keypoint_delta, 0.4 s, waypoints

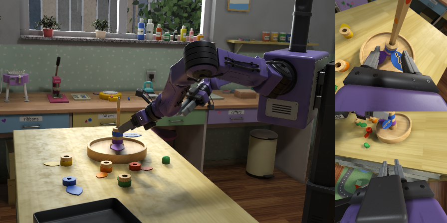R 87 402 1724, -62 58 -53, -65 0 76, 20. L -128 429 1522, -71 58 40, 49 0 87, 59. Camera 543, 1 23 97, 100 -6 0

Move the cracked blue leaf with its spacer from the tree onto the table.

R500500500 L464516520
